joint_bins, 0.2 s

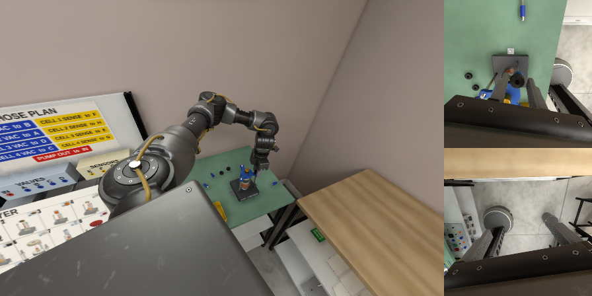R joints -21 130 23 112 -71 32 133, 421 -472 1320, 0 0 -100, 0 -100 0, 110. L joints 85 47 -103 88 -73 -3 106, 532 391 1030, 0 0 -100, -42 -91 0, 36. Torso joints 930. Head 56 41. Camera 97 70 1634, 42 63 -65, 83 -56 0

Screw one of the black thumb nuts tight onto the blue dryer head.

128 128 128 128 128 128 128 255 127 128 129 128 127 128 213 84 128 128 128
